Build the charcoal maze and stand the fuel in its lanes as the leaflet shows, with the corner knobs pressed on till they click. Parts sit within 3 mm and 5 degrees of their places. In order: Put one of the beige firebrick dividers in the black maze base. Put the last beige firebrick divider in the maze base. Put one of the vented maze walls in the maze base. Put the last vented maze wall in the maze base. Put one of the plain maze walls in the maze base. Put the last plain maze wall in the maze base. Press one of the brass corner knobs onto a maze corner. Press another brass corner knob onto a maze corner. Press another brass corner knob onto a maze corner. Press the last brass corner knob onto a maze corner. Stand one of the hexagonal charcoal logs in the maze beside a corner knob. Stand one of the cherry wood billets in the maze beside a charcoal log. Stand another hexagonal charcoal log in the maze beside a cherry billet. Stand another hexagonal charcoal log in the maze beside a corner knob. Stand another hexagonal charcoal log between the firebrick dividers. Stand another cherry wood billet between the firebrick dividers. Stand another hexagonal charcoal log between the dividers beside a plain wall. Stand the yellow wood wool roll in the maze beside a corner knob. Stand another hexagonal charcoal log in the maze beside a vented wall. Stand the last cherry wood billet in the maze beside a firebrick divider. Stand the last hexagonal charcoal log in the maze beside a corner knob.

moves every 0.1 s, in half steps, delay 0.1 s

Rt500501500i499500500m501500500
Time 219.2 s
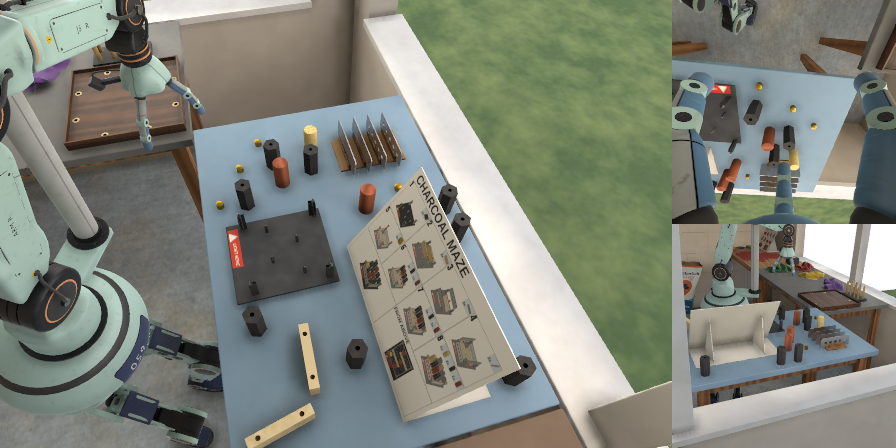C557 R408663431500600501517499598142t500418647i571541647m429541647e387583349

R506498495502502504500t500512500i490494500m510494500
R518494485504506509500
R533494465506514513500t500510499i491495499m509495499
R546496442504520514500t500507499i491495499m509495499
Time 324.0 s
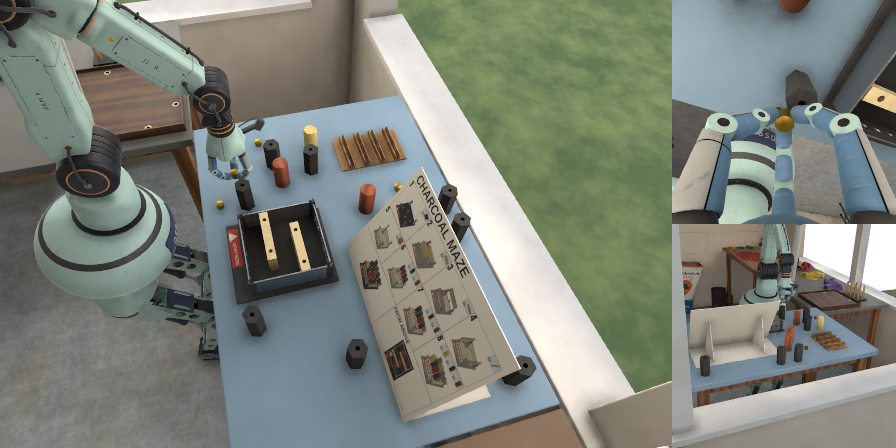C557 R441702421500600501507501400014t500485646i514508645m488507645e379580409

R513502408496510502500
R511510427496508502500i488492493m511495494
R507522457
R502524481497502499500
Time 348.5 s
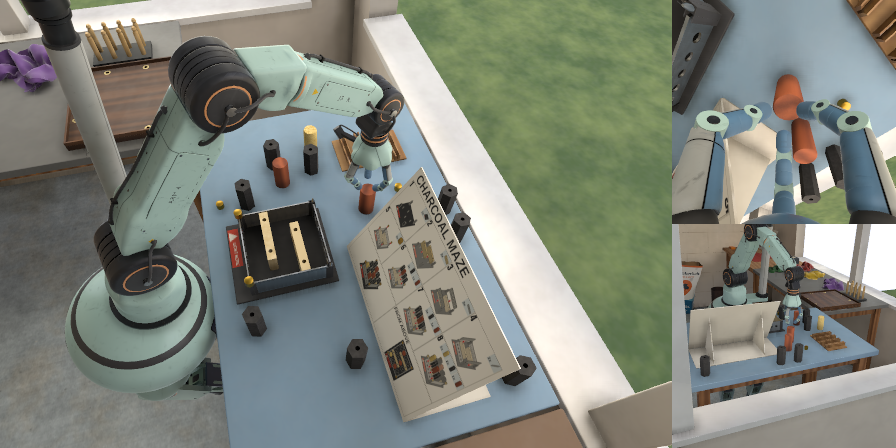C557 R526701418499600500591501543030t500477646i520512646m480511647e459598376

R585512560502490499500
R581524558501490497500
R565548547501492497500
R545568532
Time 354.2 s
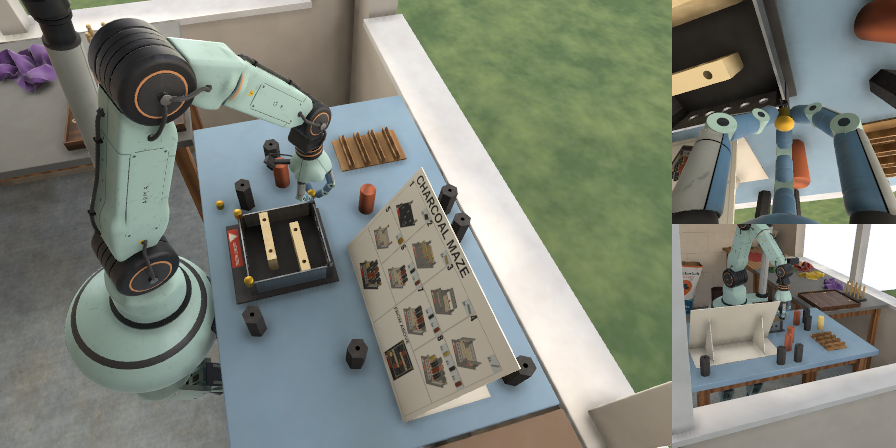C557 R490706411503600500552499586013t500485646i514508645m489507644e440587368

R500518500
R500518500
R500518500
R500518500
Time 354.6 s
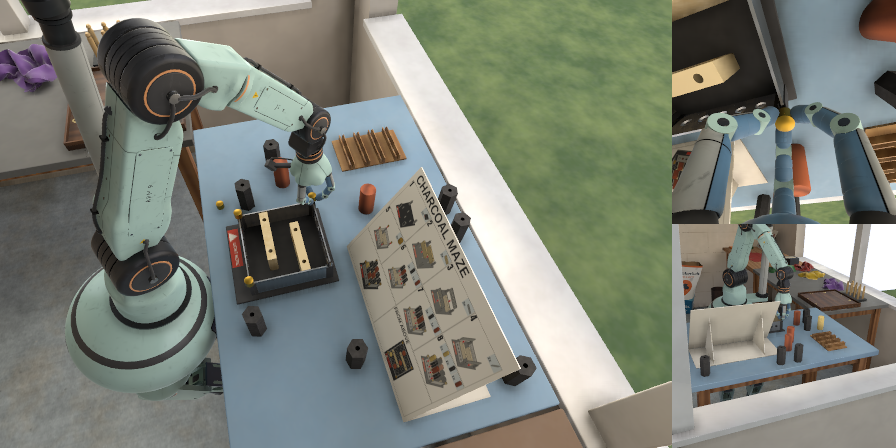C557 R490710412503600499552499586012t500486645i514508645m489506644e442588369

R498518501
R498520501
Rm523489484
Ri477484484
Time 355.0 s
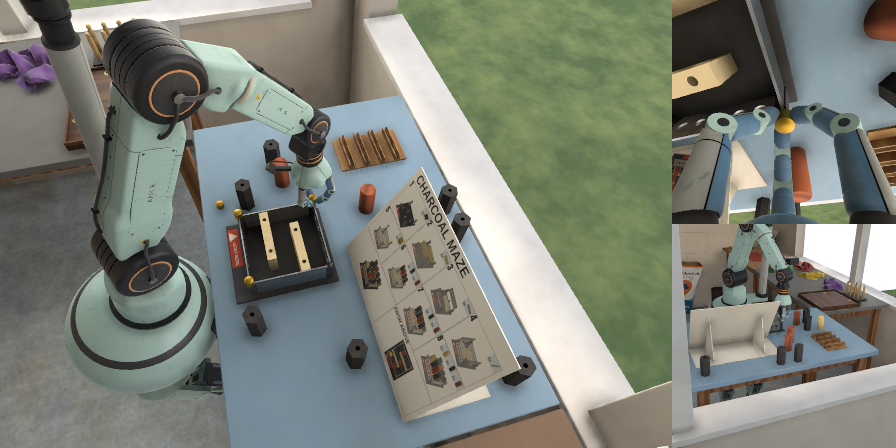C557 R490712411503600500552499586012t500486645i513508644m488504644e443588370

R498514501i475485483m524490484
hold
R498512501
R498502501
R498492501
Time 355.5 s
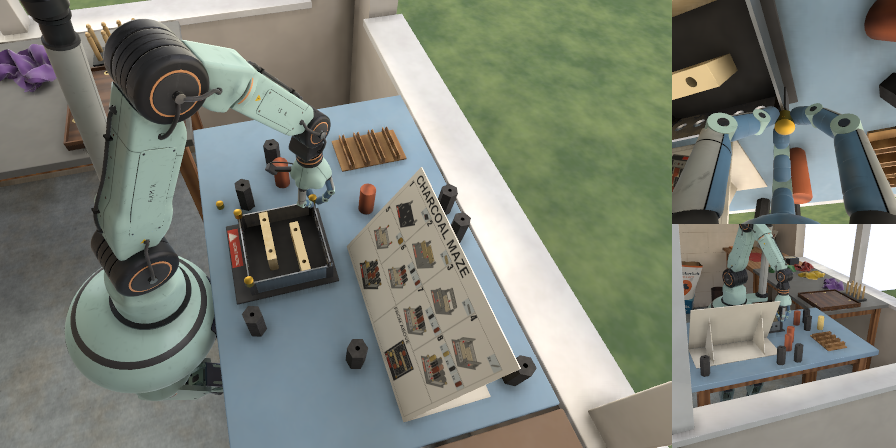C557 R490712411503600500551499586012t500486645i513508644m488503644e444589370

R498492501
R501494502499500498500
hold
hold
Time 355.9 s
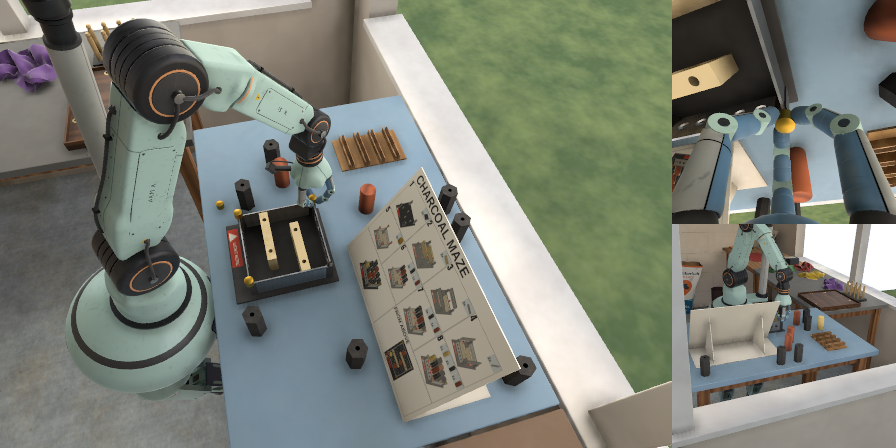C557 R490712411503600499551499586012t500486645i513509645m488504644e443588370

R498494501500500500500t500515492i481488488m519491488
Rt500505498i493496497m507497497
Rt500499500i501500500m499500500
Rt500497500i503501500m498501500
Rt500496499i504502499m497502499
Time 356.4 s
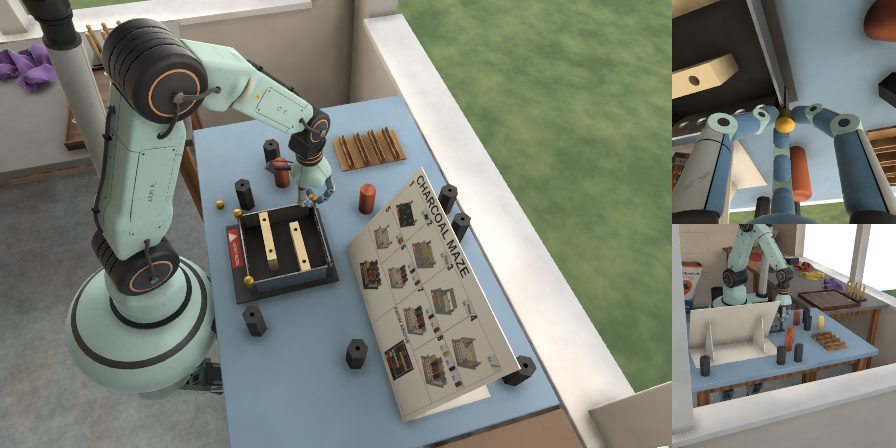C557 R490711411503600499551499586015t500485646i514509646m486504645e443588370

hold
R500500500i501501500
hold
R500498500t500498501i501500501m498503501
R500486500t500497501i502500501m497504502
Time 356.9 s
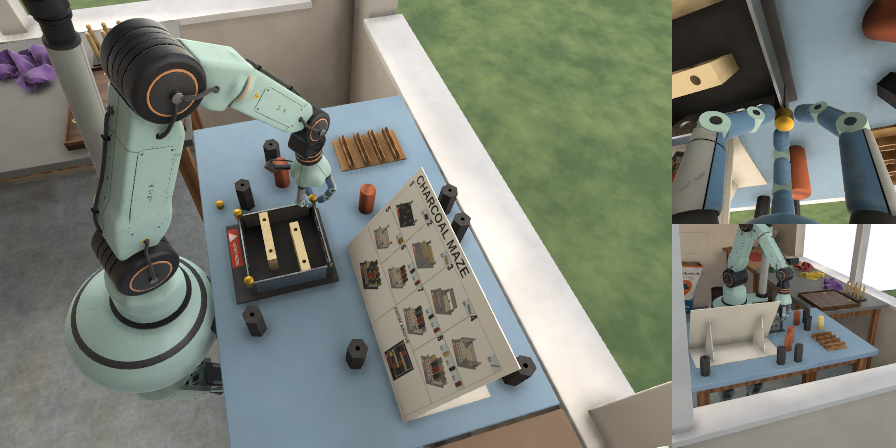C557 R490711412503600499551499586022t500481645i517511645m484506644e443588370

R498468501t500497501i503501501m497504502
R489452500500504500500m498503501
R475448503498508501500t500498501
R444466508497518503500
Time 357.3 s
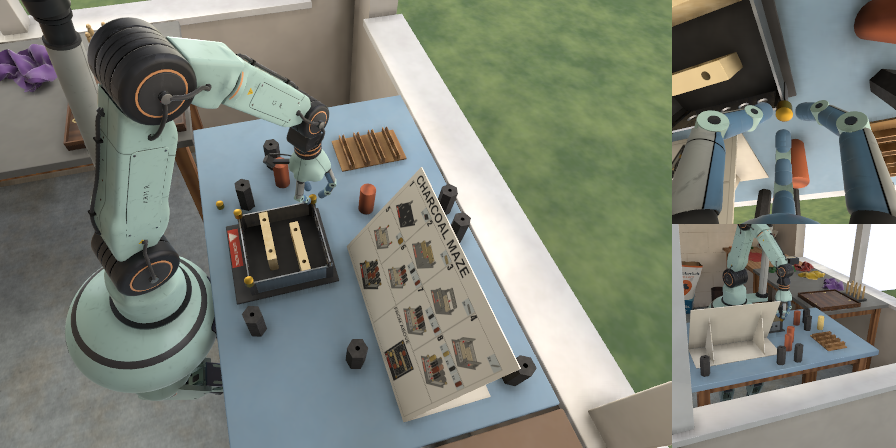C557 R489705412503600499552499585028t500478646i519511646m481510646e439586367

R419488510497526503500m499501500
R404500511497530503500
R399502511498532505500
R398504511498532505500
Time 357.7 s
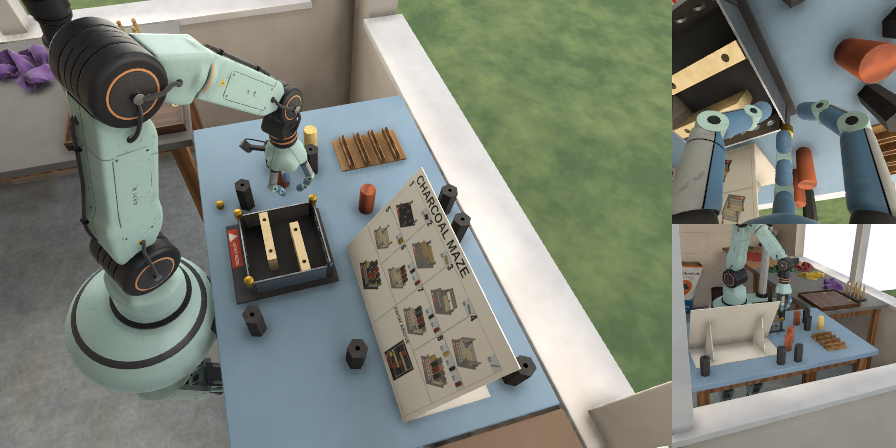C557 R473700413501600497566501575031t500477647i520512646m480512646e431583362

R398504513495532504500
R400504512495532504500
R398506511495534504500
R399514511495532504500
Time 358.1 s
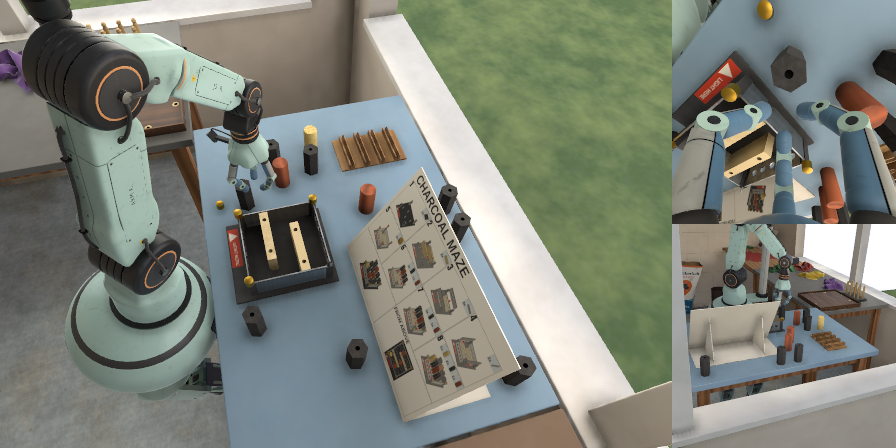C557 R451701416498600494582505557031t500477647i520512646m480512646e427582360

R406526512496530506500
R425550510498524505500
R450566505499516503500
R472560502499508503500
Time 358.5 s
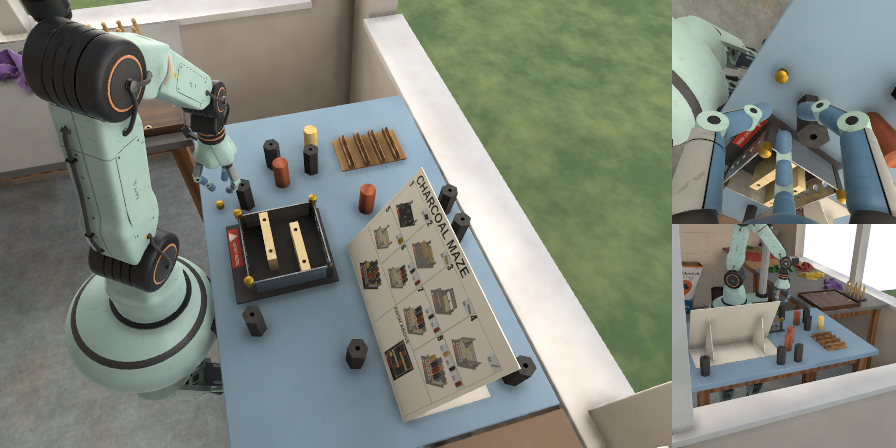C557 R432707418495600492592508538031t500477647i520512646m480512646e427582364

R489544500
R498524501501502502500
R500508500
hold
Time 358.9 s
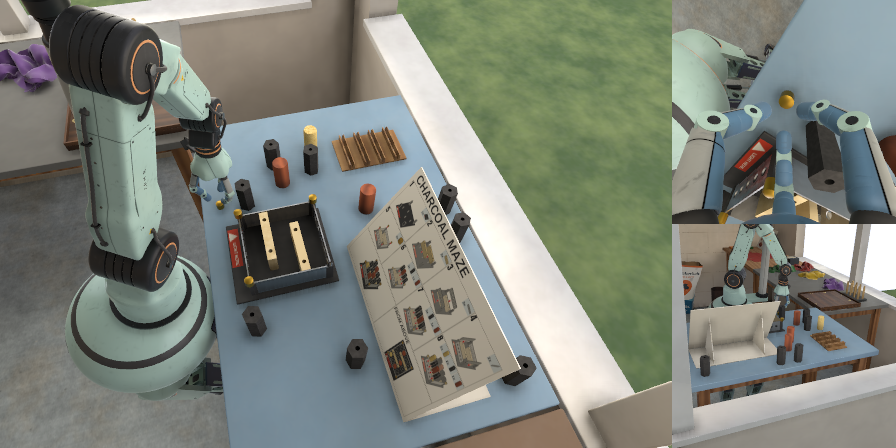C557 R428717419493599492594509534031t500477647i520512646m480512646e429585373

hold
R498510501
R498522501
R498534501
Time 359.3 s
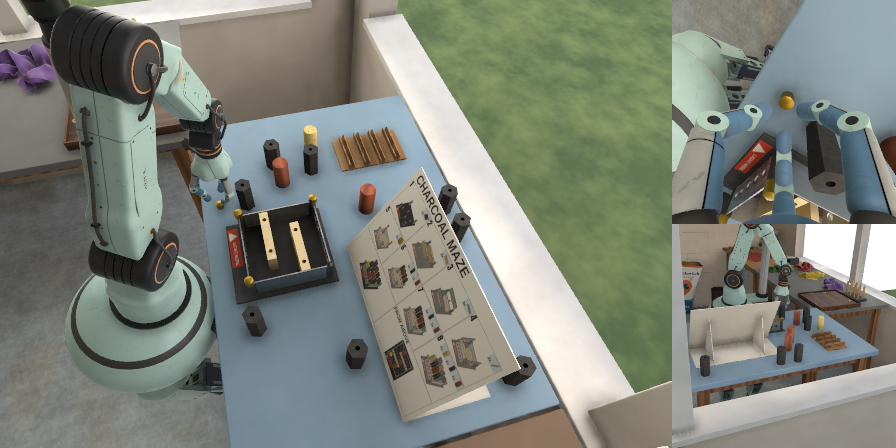C557 R428718419493599492594509534031t500477647i520512646m480512646e429585374

R497540499502500499500
R497534499
R500526500
R500514500
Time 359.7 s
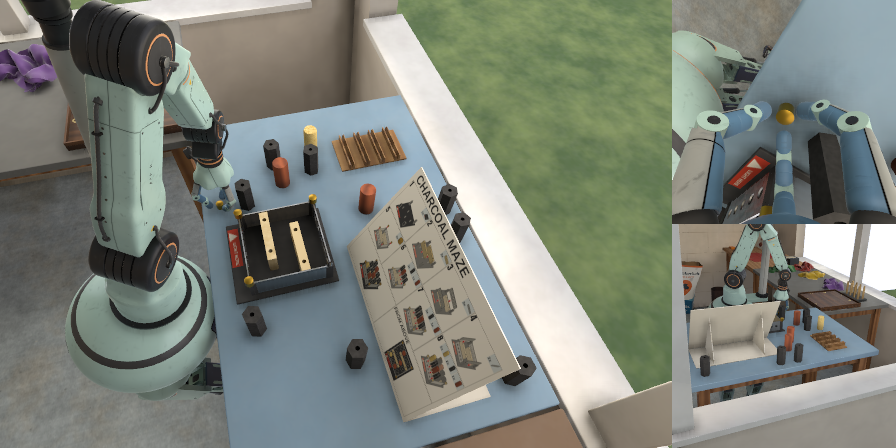C557 R428725419493599492594509534031t500477647i520512646m480512646e431588381

hold
R499502498
Rt500506499i498499501m504498500
Rt500506500
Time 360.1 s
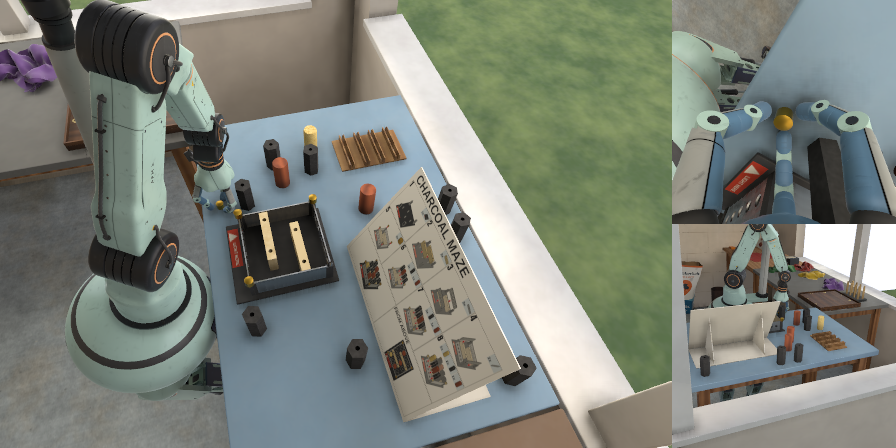C557 R428727419494600493594509534030t500477647i519511646m480512646e431588383

Rt500505500i498498501
Rt500503500i497498501m504498500
Ri497498501
Ri497498500m503498500
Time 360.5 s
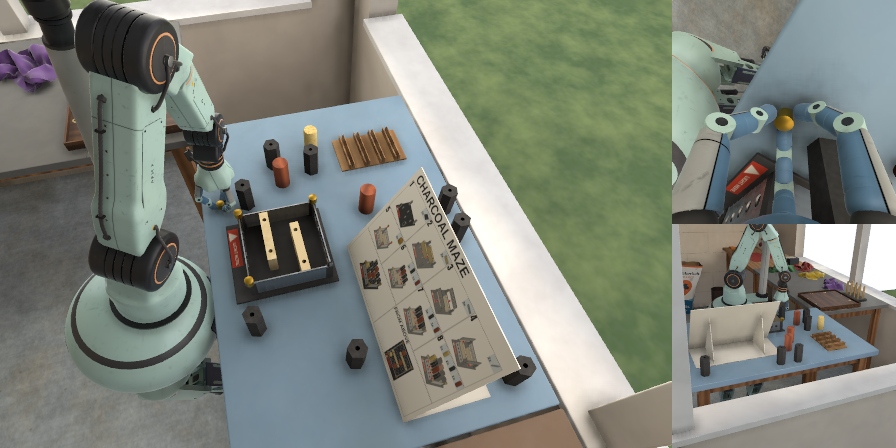C557 R428727419494600493594508534020t500483647i516510646m484509646e431588383

Rt500503499i497498499m503498499
Rt500507497i493496496m508495496
Rt500511495i488493494m512493493
Ri488493494m512493493
R500498500
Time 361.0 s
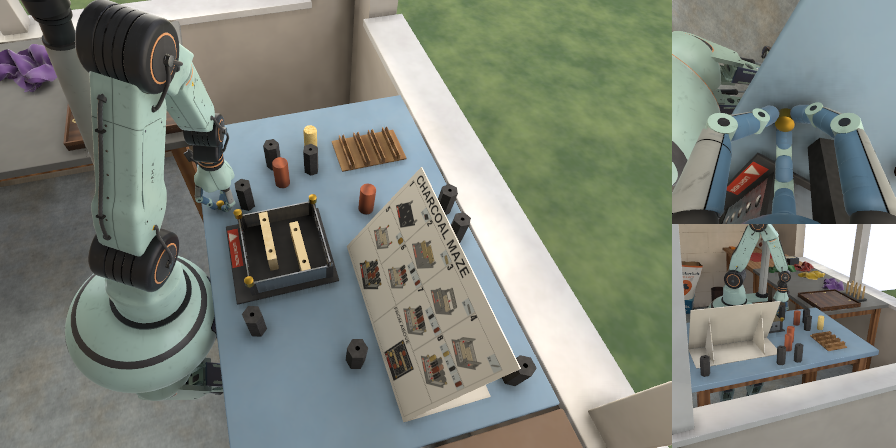C557 R428727419493600493594509534015t500486646i514508645m487508646e431588383

R500482500
R502462499
R504434498
R510414493500502500500
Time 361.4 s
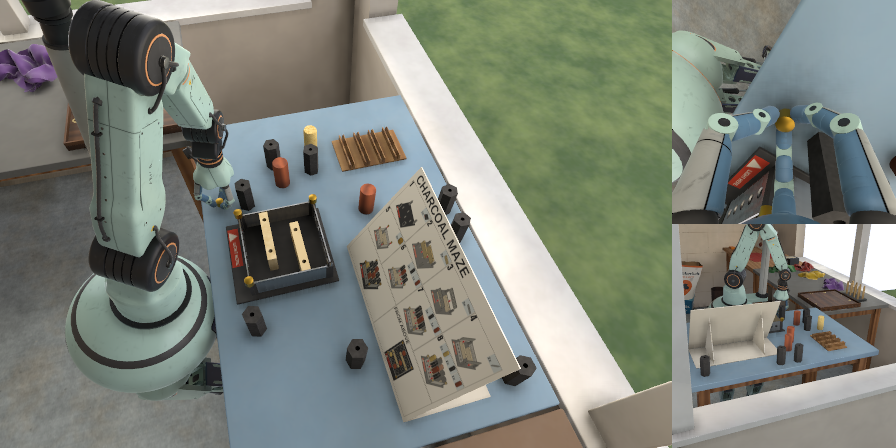C557 R428723419493600493594509534014t500486646i514508645m487507645e430587379

R530408480500510500500
R552420463498518501500
R570446451498526501500
R582470443499530498500
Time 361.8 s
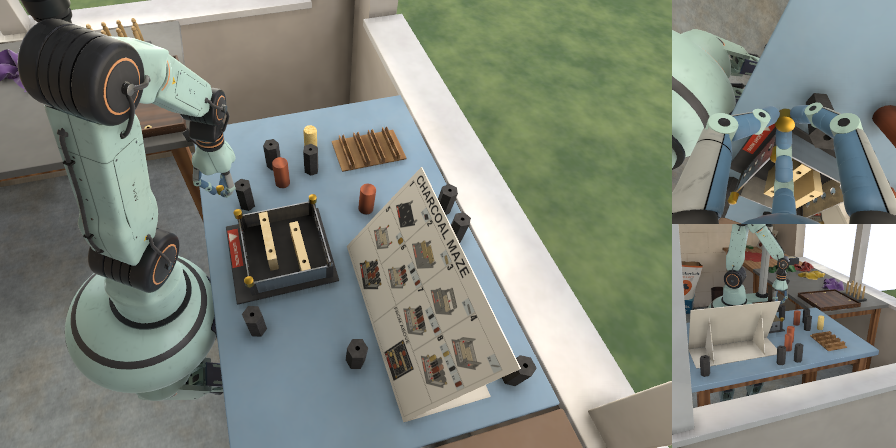C557 R434705414493600494596509528014t500486646i514508645m487507645e426582358

R588486438499530498500
R591492435497530499500
R591494435497532499500
R590496437498532496500
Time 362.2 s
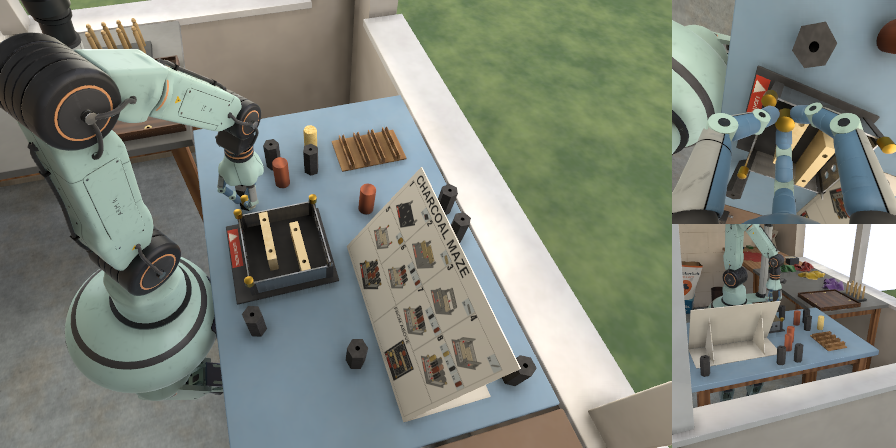C557 R452701401491600496599509506014t500486646i514508645m487507645e421581351

R589496435497532497500
R591496435497532499500
R593496434497532499500m511495494
R592496436497532499500
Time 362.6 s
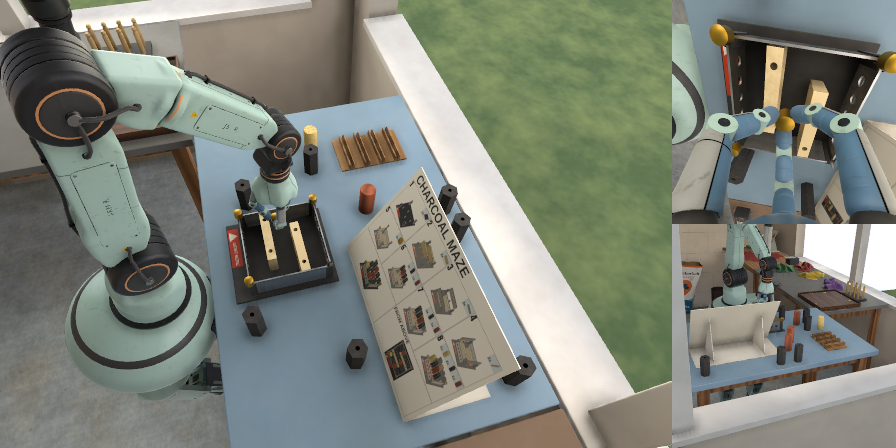C557 R471699388490599498598509482014t500486646i514508645m487507645e423581353

R591496435497532499500
R591498435497532499500
R585508440497528499500
R571520448497524499500
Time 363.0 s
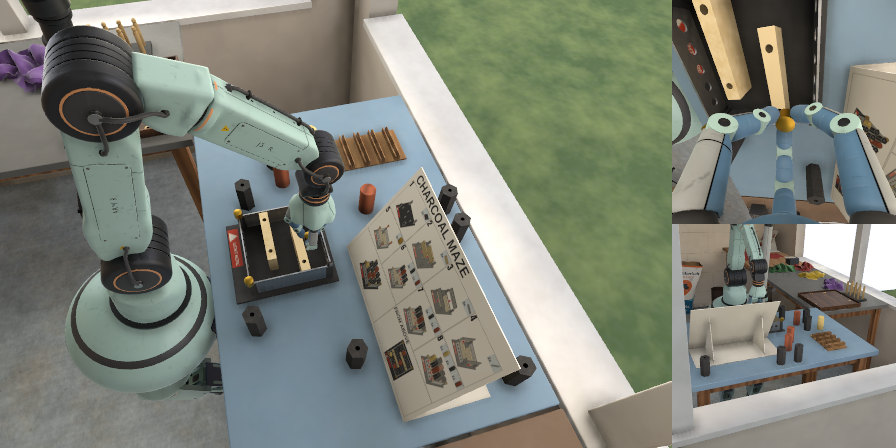C557 R491698374489599500591510460014t500486646i514508645m487508645e432583356

R546532466497516499500
R521538484497508499500
R506526495
hold
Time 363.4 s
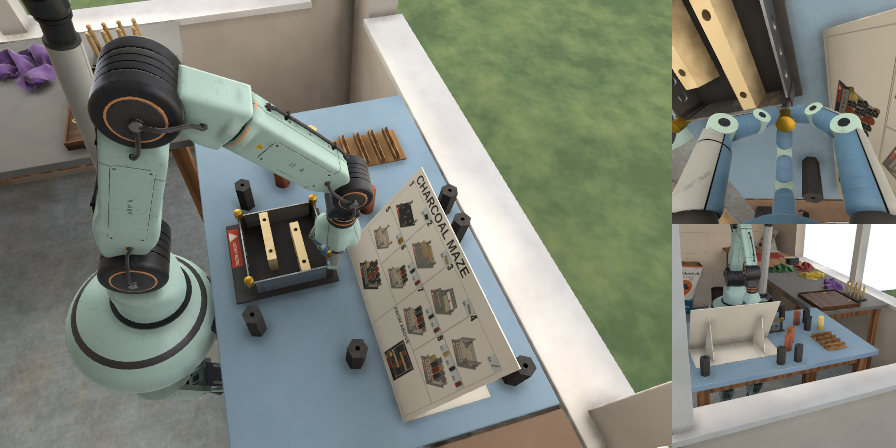C557 R501704366489599500585510449014t500486646i514508645m487508645e443586357

hold
hold
R498506501501500493500t500510495i487494493m511494494
R496512500502500490500t500513494i483492490m515492492
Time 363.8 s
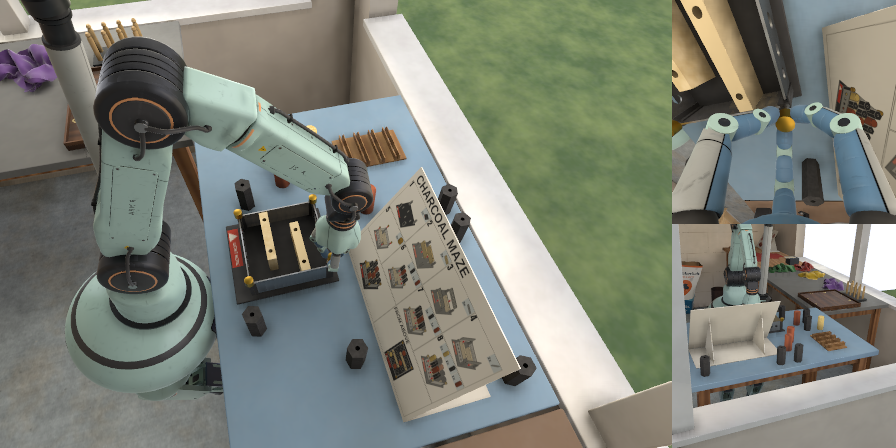C557 R501705366489599500585509449014t500486646i514508645m487508645e443586357

R496514500501500493500t500519489i475487483m523487484
R500514500501500497500t500520488i474485481m525486482
R500518500
R500518500
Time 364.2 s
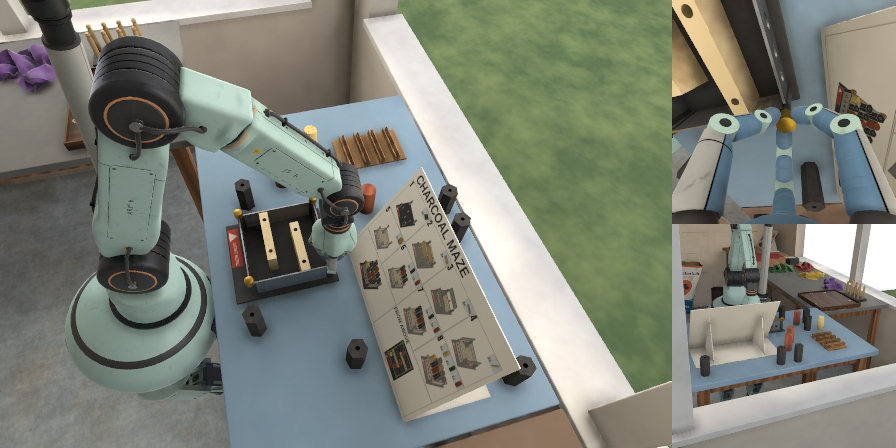C557 R501708366494600501586506449013t500488645i513509645m487507645e442586357

R500518500
R500518500
R500516500
R500520500m525489483
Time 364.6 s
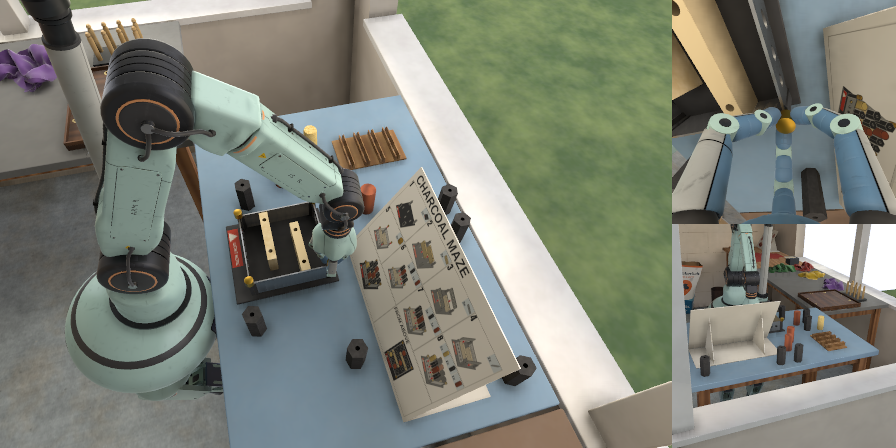C557 R501711366494600501586506449012t500488645i513509645m487507645e445587357

hold
R500516500i477485484m525487483
hold
hold
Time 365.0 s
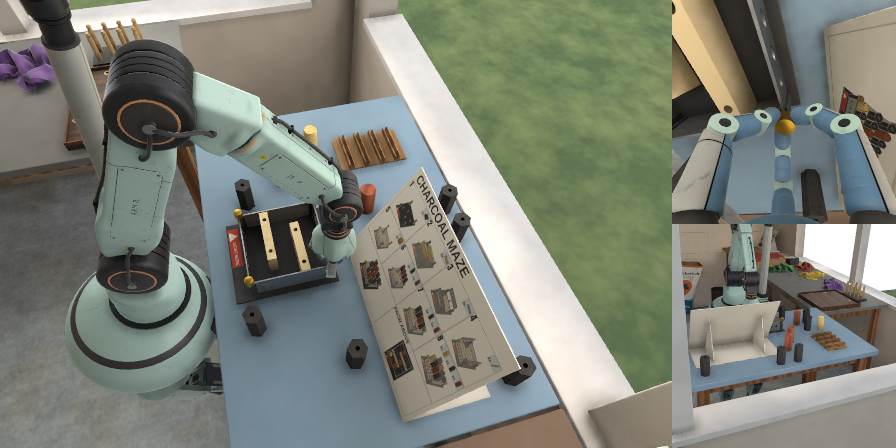C557 R501712366494600501586505449012t500488645i513509644m487505644e445587357

R501502502501500502500
R501492502
R500492500
hold
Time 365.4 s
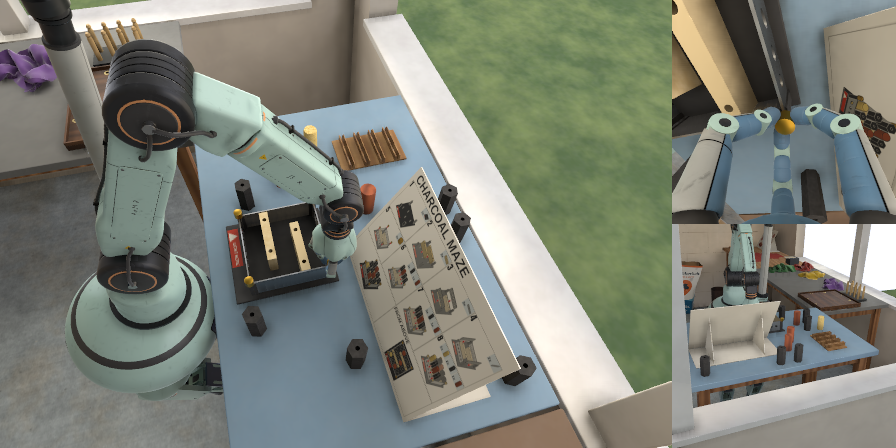C557 R501712366494600502586506449012t500487645i513509644m487505645e445587357

hold
R501494502501500502500t500510495i487492493m514494493
Rt500499500i499500500m501500500
Rt500498500i502501500m498501500
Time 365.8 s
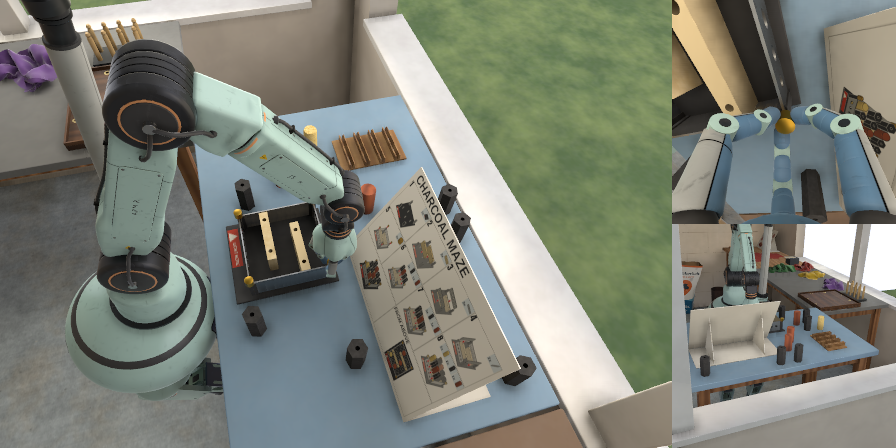C557 R501712366493600502586507449013t500487645i513509645m486505645e445587357

Rt500496499i503502499m497502499
Ri503502500m497501499
Ri503501500
Rt500499500i500499500
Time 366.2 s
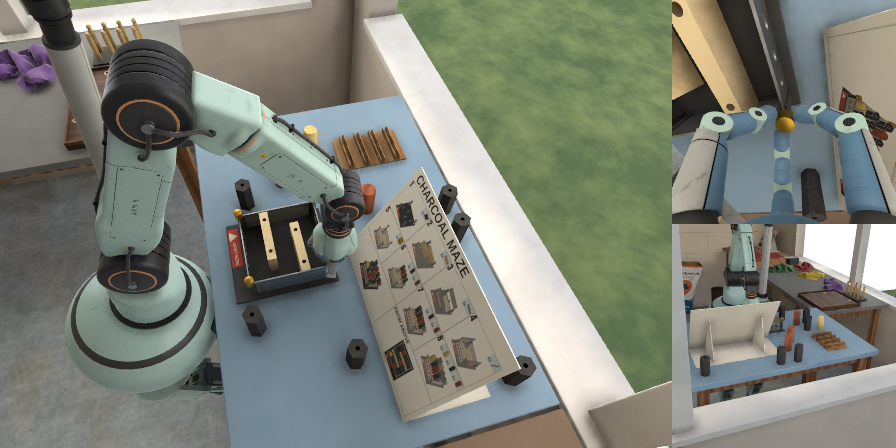C557 R501711366493600502586507449021t500483645i516511645m483507645e445587357

Rt500497501i501500500m499502500
R500492500t500496501i502500501m499503501
R500478500t500496501m499503501
R503470503t500497501i502501501m499503501
R513476509m499502501
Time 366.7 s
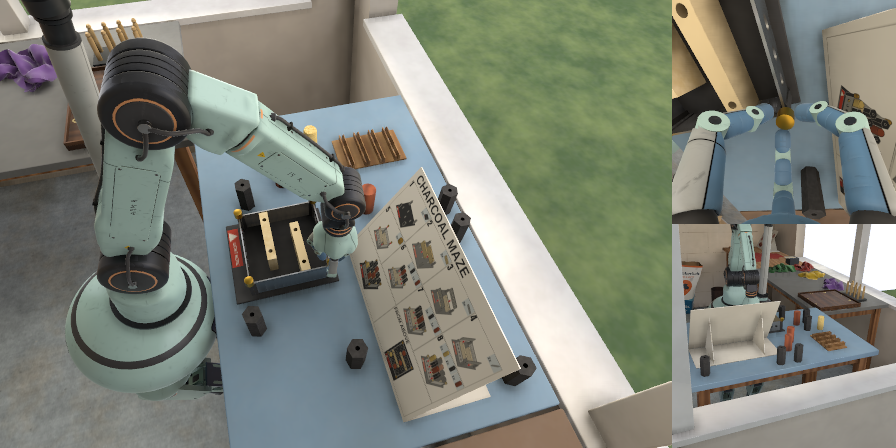C557 R501709366493600502586507449026t500479646i518511646m481509646e443586357

R522478529499500498500t500487501i512506501m488507501
R529476555t500487500i512507500m488507500
R528470575i510505500
R521468589502498499500t500496500
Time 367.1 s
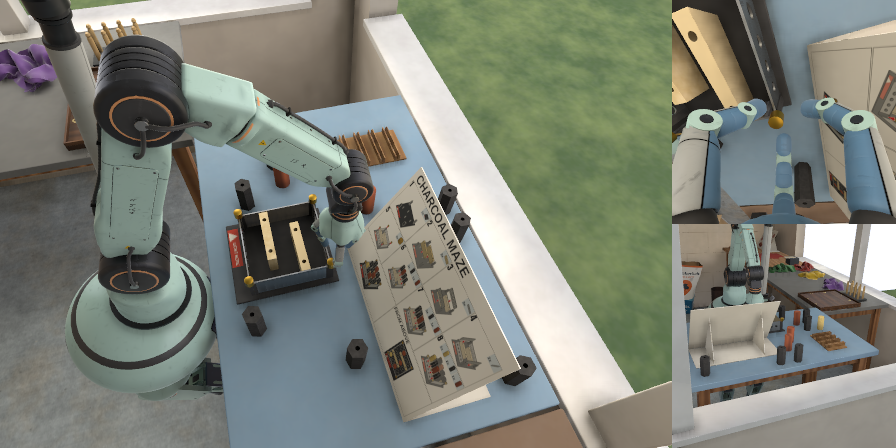C557 R505703373494600501586506449046t500468647i526515647m473515647e443586358

R519466595502494499500m498501500
R523470595500490500500
R536476594502486499500
R549482590504480498500
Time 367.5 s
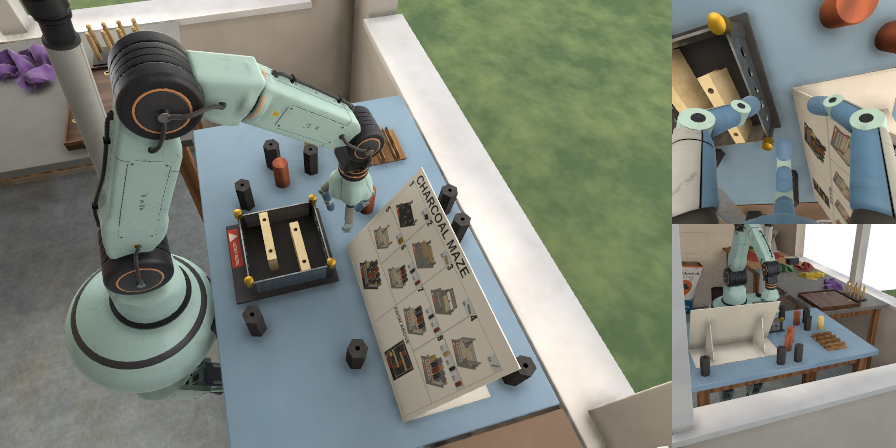C557 R510696393494600501588506453055t500464647i531518646m469518646e446588363

R563492577503474497500
R577502564502468495500
R589510550502464495500
R593516537502462495500
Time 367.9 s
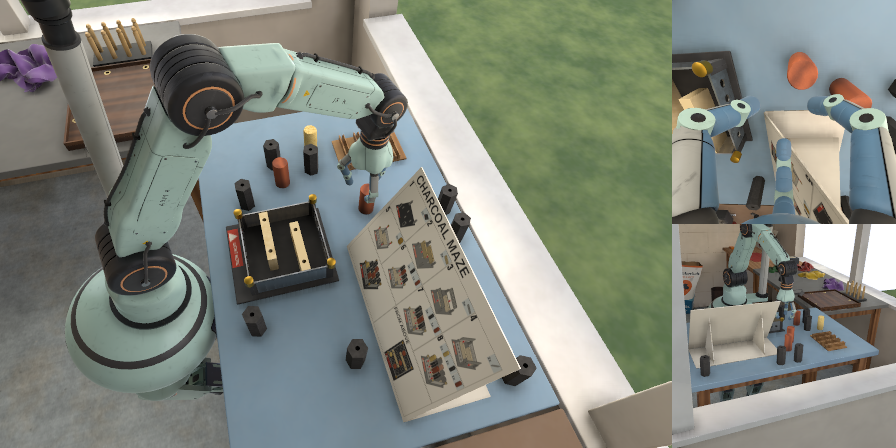C557 R523694410496600501595504470056t500464647i531518646m469518646e457595372

R599520519501462493500
R600520503501466493500
R598518484502472495500
R596516465502478495500
